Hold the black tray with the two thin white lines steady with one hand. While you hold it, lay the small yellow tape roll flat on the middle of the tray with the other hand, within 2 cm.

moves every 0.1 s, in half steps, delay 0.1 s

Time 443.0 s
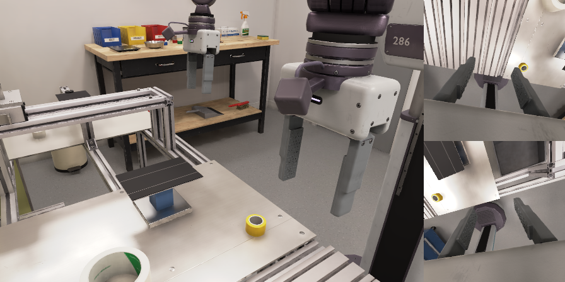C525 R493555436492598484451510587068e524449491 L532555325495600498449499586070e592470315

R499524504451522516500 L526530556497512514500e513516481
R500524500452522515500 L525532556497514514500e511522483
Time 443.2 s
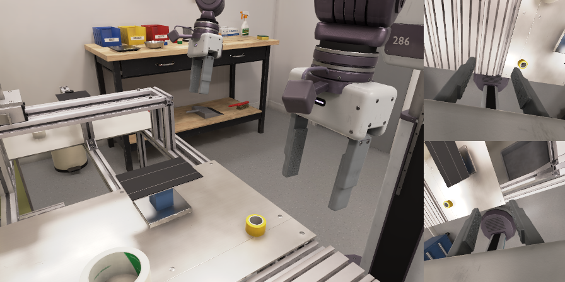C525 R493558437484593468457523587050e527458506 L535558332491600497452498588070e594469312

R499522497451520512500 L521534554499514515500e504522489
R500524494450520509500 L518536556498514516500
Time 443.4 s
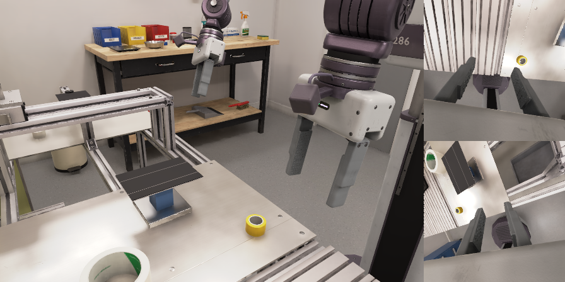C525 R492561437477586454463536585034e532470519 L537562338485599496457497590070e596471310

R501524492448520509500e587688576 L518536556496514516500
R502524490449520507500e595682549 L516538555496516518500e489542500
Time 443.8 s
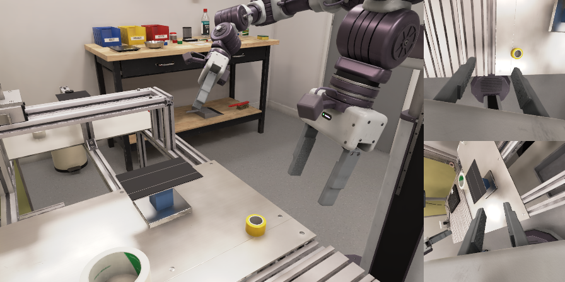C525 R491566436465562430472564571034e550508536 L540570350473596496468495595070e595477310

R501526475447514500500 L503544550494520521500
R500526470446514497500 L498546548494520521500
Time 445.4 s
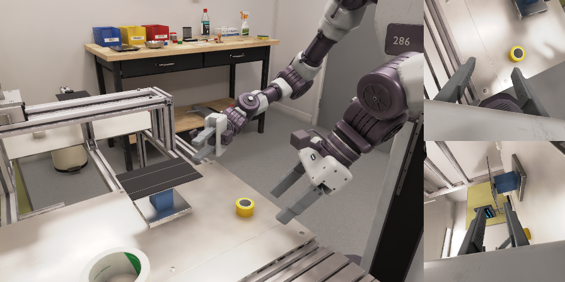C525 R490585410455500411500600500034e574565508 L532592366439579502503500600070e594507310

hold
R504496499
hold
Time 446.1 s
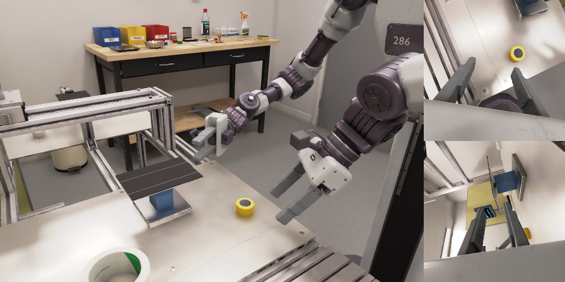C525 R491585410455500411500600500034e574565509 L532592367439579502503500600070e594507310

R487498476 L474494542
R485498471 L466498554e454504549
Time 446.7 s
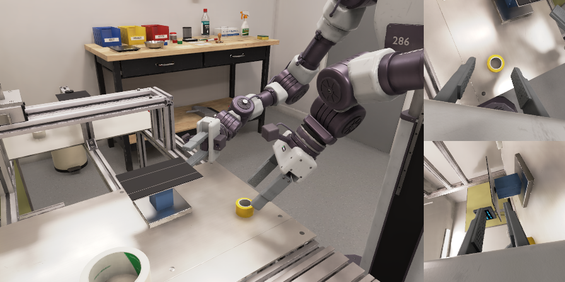C525 R485585402455500411500600500034e569567502 L521595380439579502503500600070e584510323

R493498478 L489538502e500526511
R496498488 L494522500e501514504
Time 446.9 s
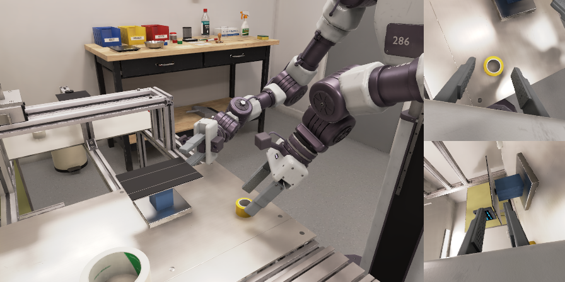C525 R483585399455500411500600500034e567568499 L519600381439579501503500600070e583514325

L500510500
R503498499
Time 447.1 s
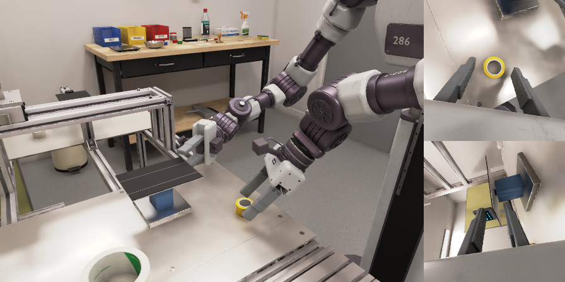C525 R483585398455500411500600500034e566568498 L519602381439579502503500600070e583516326

hold
hold
hold
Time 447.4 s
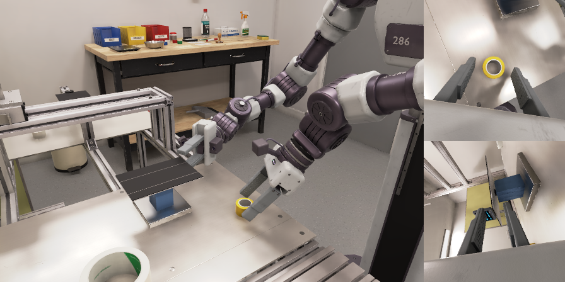C525 R483585398455500411500600500034e566568498 L519602381439579502503500600070e583516326

hold
L504496499
hold
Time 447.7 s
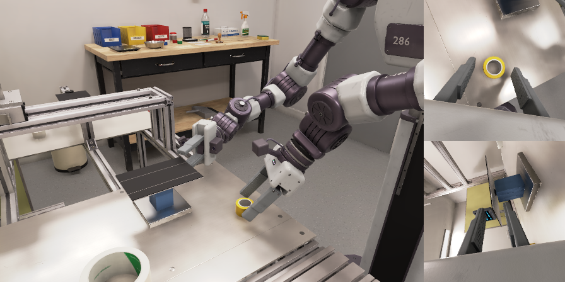C525 R483585397455500411500600500034e566568498 L519602381439579502503500600070e583516326

hold
L503498499
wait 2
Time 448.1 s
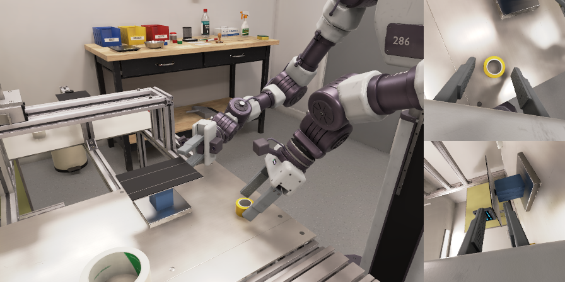C525 R483585398455500411500600500034e566568498 L519602381439579502503500600070e583516326

R502496501500500500466 L504498499502500501460
L504498499502500501460
R504498499 L503498499500500500460
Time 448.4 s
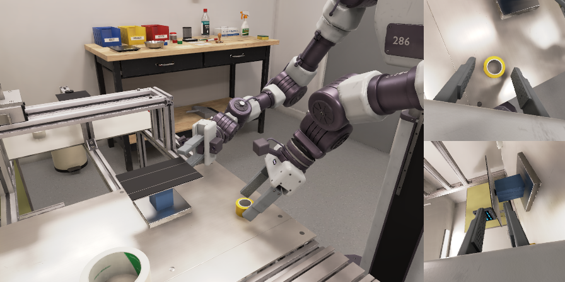C525 R483585398455500411500600500033e566568498 L519602381439579502503500600070e583516326

L502498501500500500460
R503498499 L502498501500500500460
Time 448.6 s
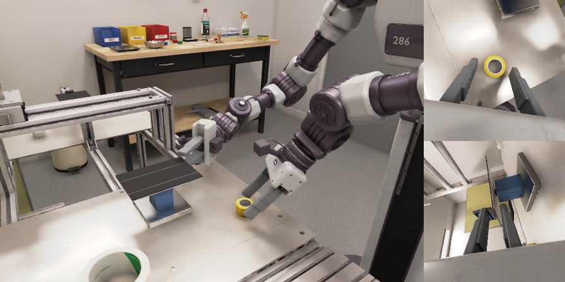C525 R483584398455500411500600500017e566568498 L519602381439579502503500600057e583516326

L502498501500500500460
L502498501499500502460
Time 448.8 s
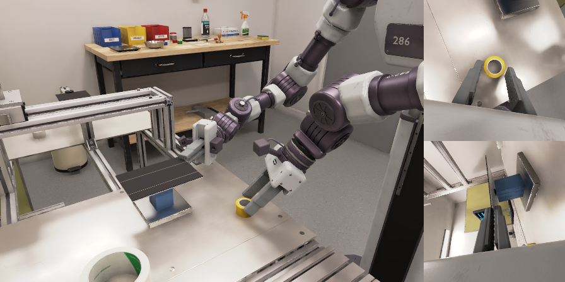C525 R483585398455500411500600500003e566568498 L519602381439579502503500600040e583516326

hold
L504500499500500500500
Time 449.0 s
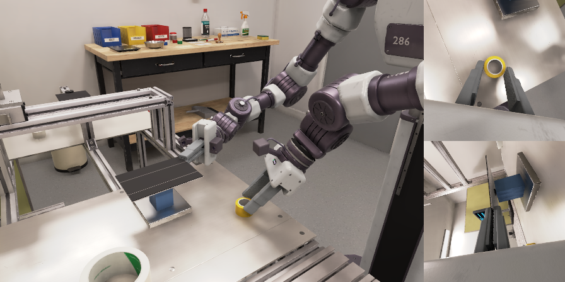C525 R483585398455500411500600500002e566568498 L519602381438579502503500600039e583516326

hold
L503490499
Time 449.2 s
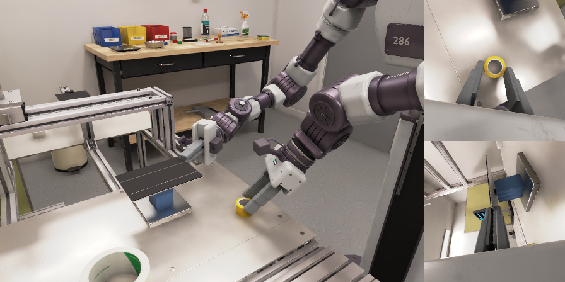C525 R483585398455500411500600500002e566568498 L519602381438579502503500600039e583516326

L503478499
L498456499
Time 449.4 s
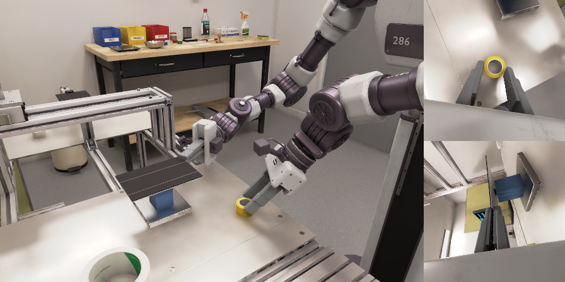C525 R483585398455500411500600500002e566568498 L519602381438579502503500600039e583516326

L494434500e487454500
L480420501e481440506
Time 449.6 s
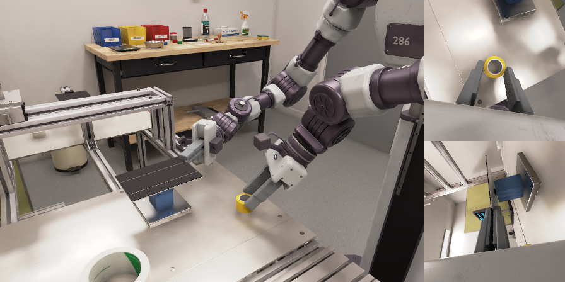C525 R483585397455500411500600500002e566568498 L519598381438579502503500600039e583514325

L461412503e478436513
L440422506e477448523
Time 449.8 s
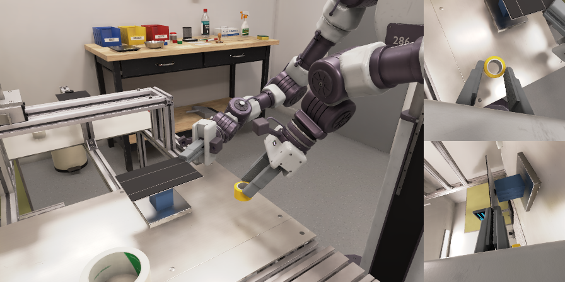C525 R483585397455500411500600500002e566568498 L517589381438579502503500600039e581507325

L421440507e474462535
L407460509e472476543
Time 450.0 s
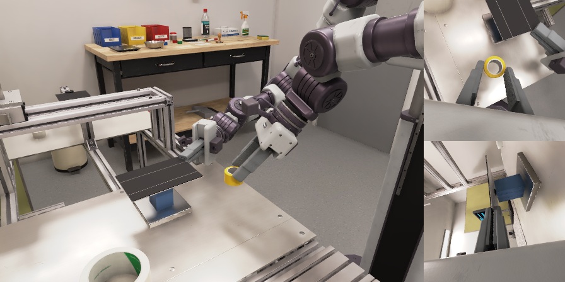C525 R483585398455500411500600500002e566568498 L510581382438579502503500600039e579501328

L399474508e471488551
L404486508e472498560
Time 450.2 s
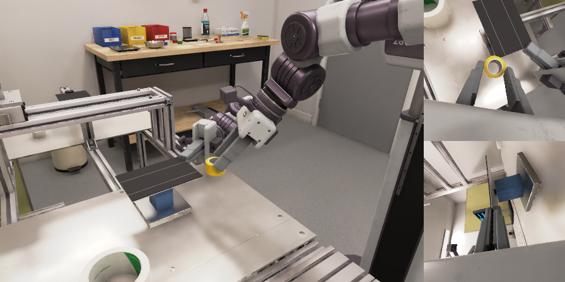C525 R483585398455500411500600500002e566568498 L500577382439579502503500600039e576498332

L413494507
L425498507
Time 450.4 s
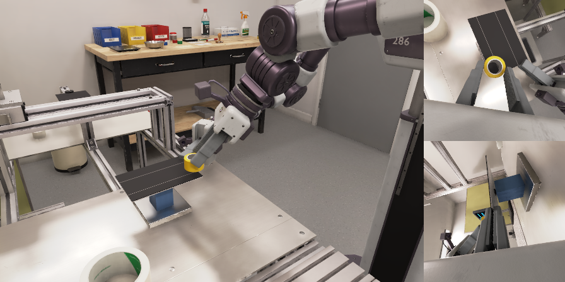C525 R483585398455500411500600500002e566568498 L490575383439579502503500600039e573498339

L440500506
L459500502
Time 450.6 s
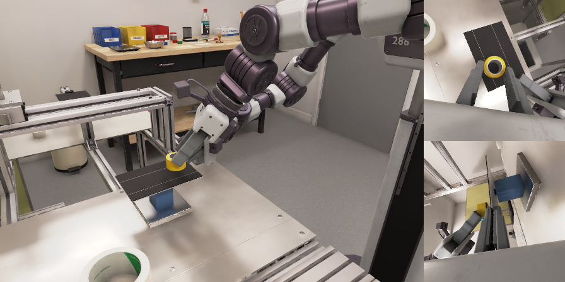C525 R483585398455500411500600500002e566568498 L481575384439579502503500600039e570499345

L476500502
L489498500
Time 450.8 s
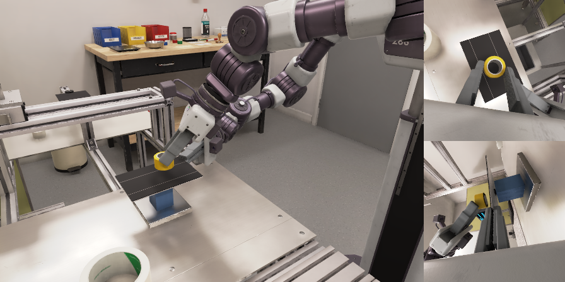C525 R483585398455500411500600500002e566568498 L476576385439579502503500600039e569499350

L498498499
hold
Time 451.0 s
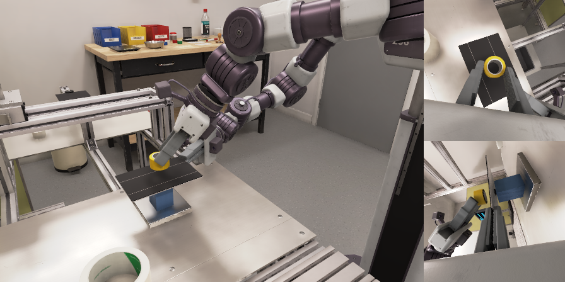C525 R483585398455500411500600500002e566568498 L474576385439579502503500600039e568500352

hold
hold
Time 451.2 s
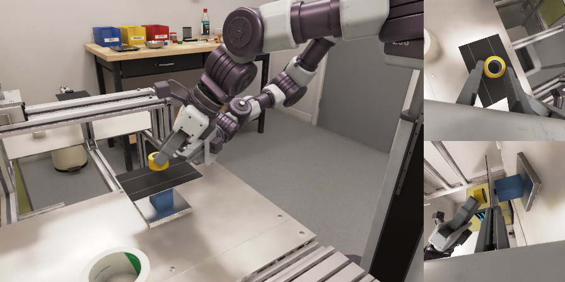C525 R483585397455500411500600500002e566568498 L474576385438579502503500600039e568500352

L503510499
L503522499
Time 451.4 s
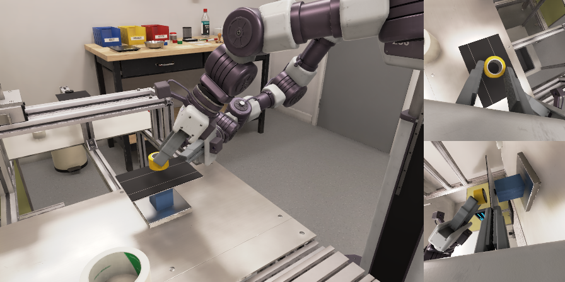C525 R483585398455500411500600500002e566568498 L474576385438579502503500600039e568500352

L502524501
L504518499
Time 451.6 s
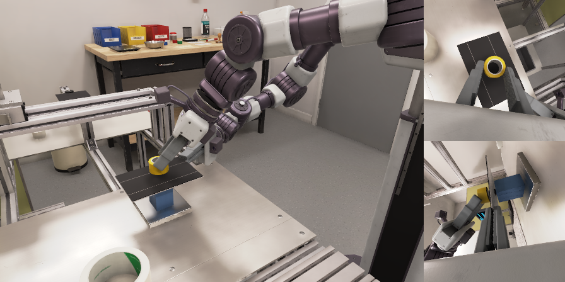C525 R483585398455500411500600500002e566568498 L474579385438579502503500600039e568502352

L504510499
L504504499
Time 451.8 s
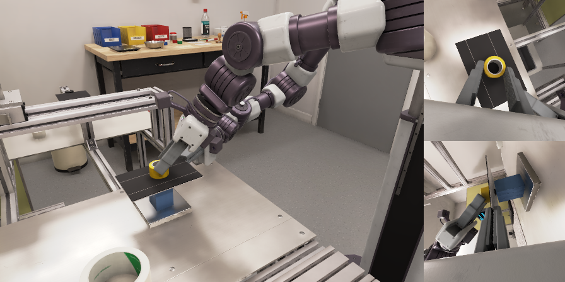C525 R483585398455500411500600500002e566568498 L474581385439579502503500600039e568503353

hold
hold
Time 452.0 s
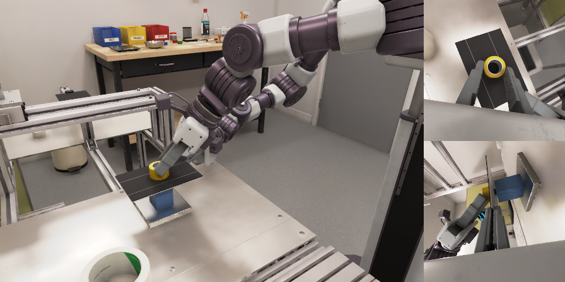C525 R483585398455500411500600500002e566568498 L474581385438579502503500600039e568504353

L503500499
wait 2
L504500499500500500521
hold
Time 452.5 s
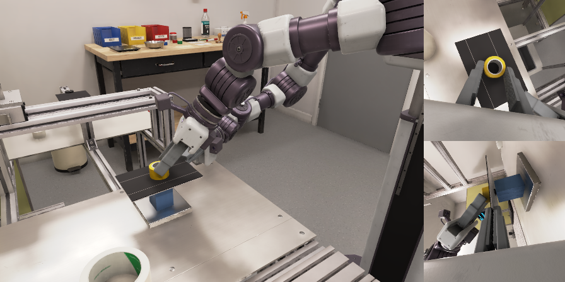C525 R483585398455500411500600500002e566568498 L474581385438579502503500600039e568504353

hold
L503496499
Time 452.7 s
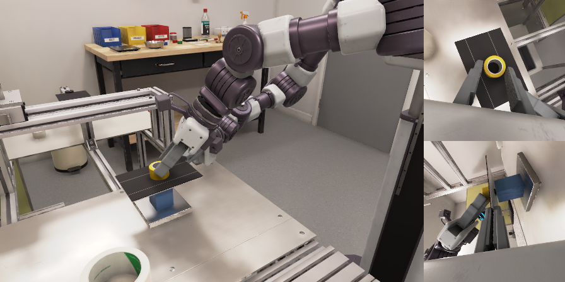C525 R483585397455500411500600500002e566568498 L474582385439579502503500600046e568504353

hold
hold
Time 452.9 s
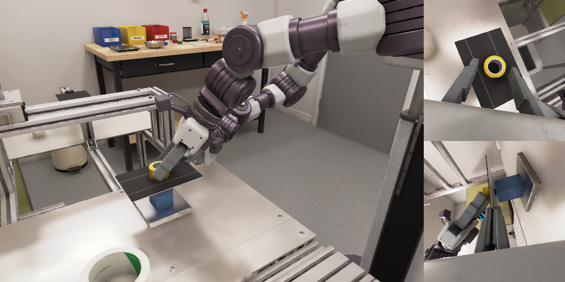C525 R483585397455500411500600500002e566568498 L474582385439579502503500600060e568504353

L504494499
L509480499
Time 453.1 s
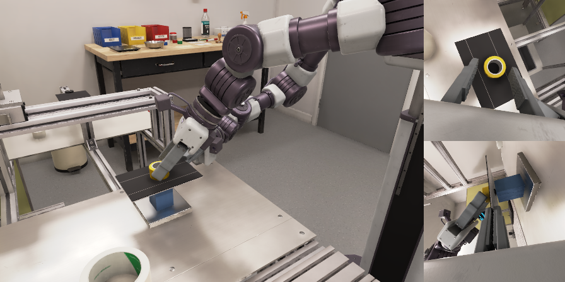C525 R483585398455500411500600500002e566568498 L474582385439579502503500600060e568504353

L517460500e501470485
L528438499e503456475
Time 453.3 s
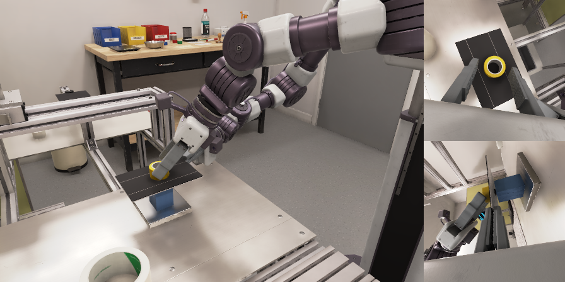C525 R483585398455500411500600500002e566568498 L474580385439579502503500600060e569503352

L537424497e507450464
L542424496e508450465
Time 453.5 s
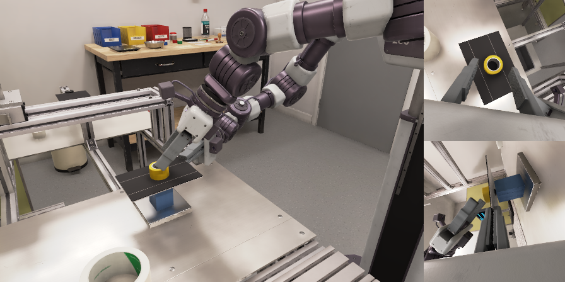C525 R483585398455500411500600500002e566568498 L476574385438579502503500600060e569498349

L539430497
L530450498
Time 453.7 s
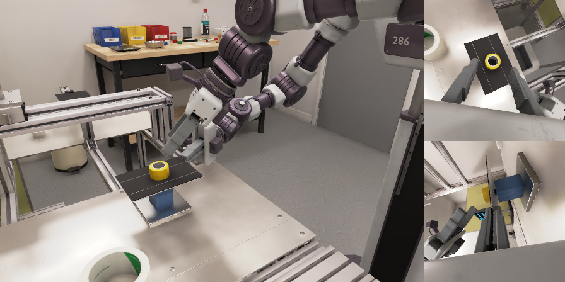C525 R483585397455500411500600500002e566568498 L481566384438579502503500600060e570493344

L520468499
L511486500
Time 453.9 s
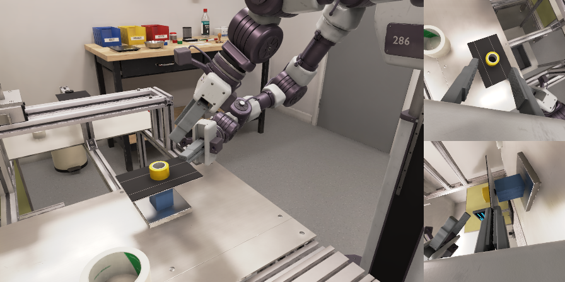C525 R483585397455500411500600500002e566568498 L484560384438579502503500600060e571489342

hold
L504498499
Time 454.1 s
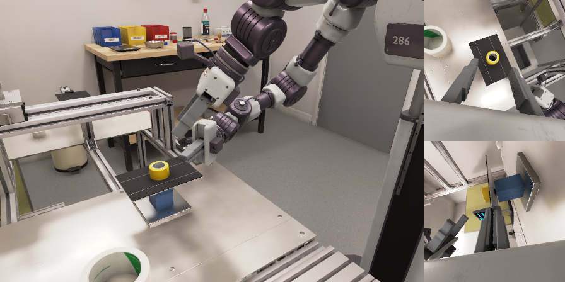C525 R483585398455500411500600500002e566568498 L485559384438579502503500600060e572488341

hold
R503498499500500500524
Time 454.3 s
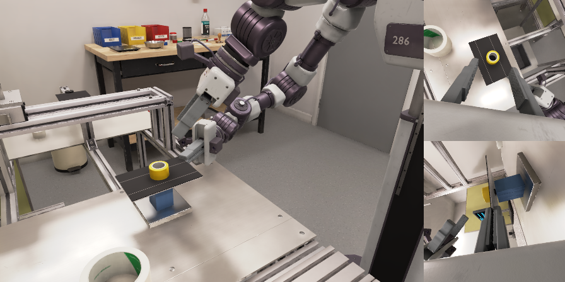C525 R483585398455500411500600500002e566568498 L485559384438579502503500600060e572488341

hold
hold
